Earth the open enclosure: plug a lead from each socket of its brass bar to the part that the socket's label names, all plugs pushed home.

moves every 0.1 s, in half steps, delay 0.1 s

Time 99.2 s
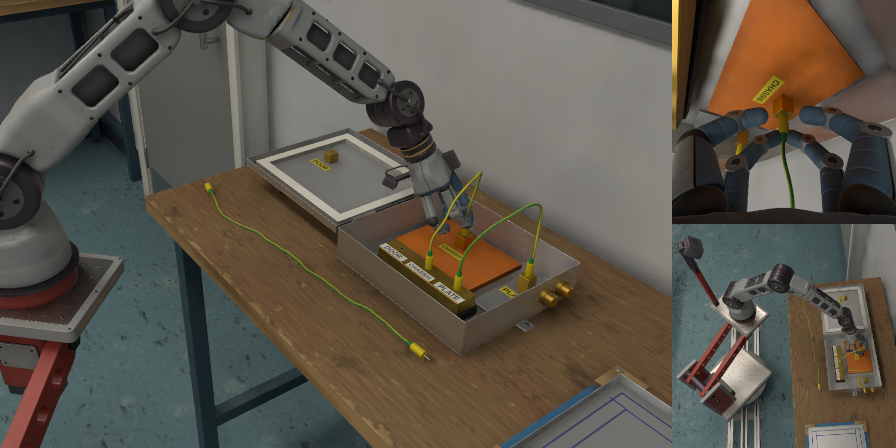C532 R559676528550586487525499597030t518477630i518523631m482508644r482491644e451570521

R498536500m500481493r500518494
R496530499m500482495r500518495
R496526499
R496524499
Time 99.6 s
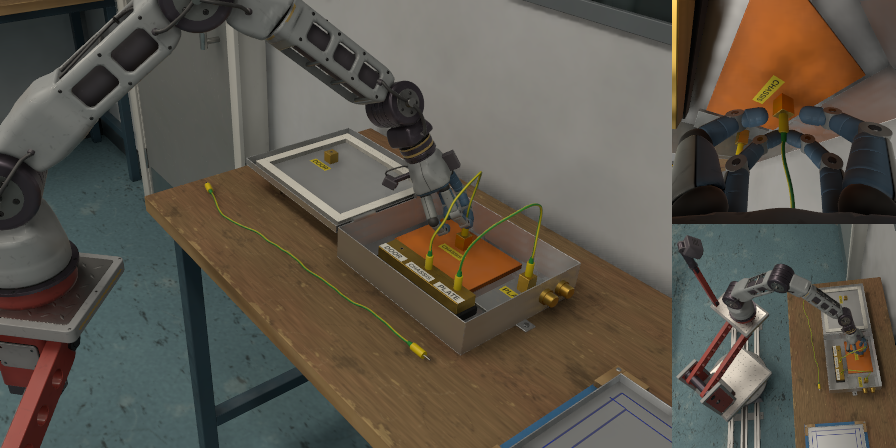C532 R559676528550586487525500597030t518477630i518523631m482508644r482491644e451570521

R498526500
hold
hold
Rm500510500r500491500
Rm500512498r500488498
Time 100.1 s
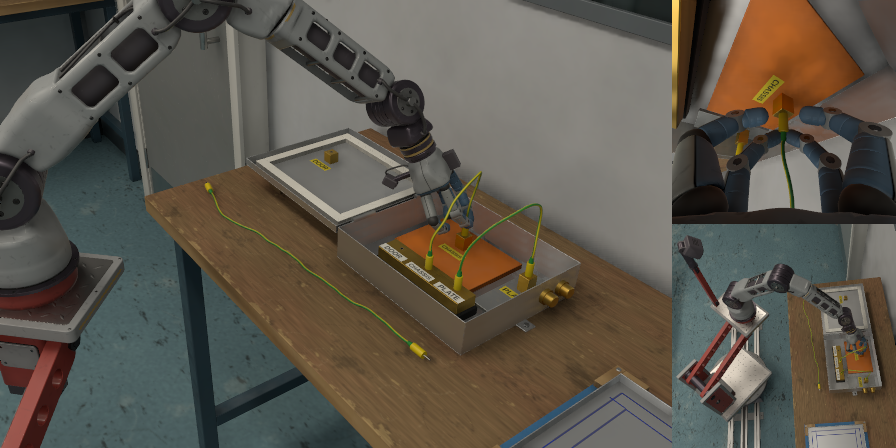C532 R559676528550586487525500597030t518478630i518523631m482508645r482491645e451570521

Rr500489498
Rm500512497r500488497
Rm500506501r500494501
Rm500502503r500499503
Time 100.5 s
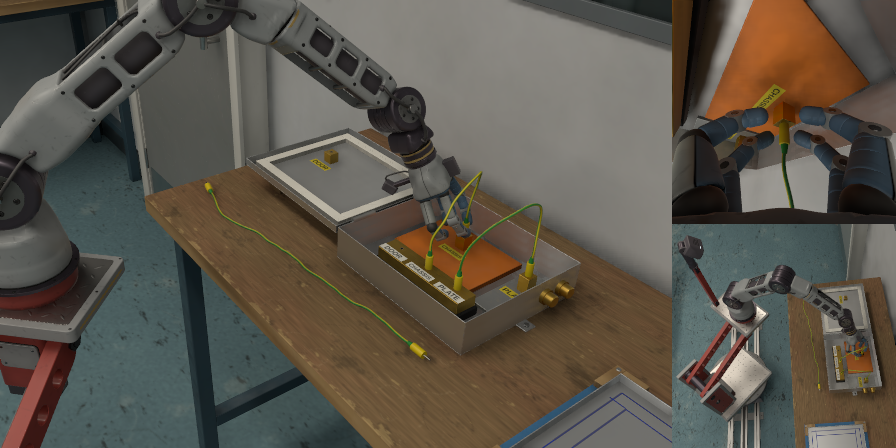C532 R559679528548587487525500597030t518477630i518523631m482522643r482477643e452571521

Rm500498504r500503504
hold
Rr500503501
hold
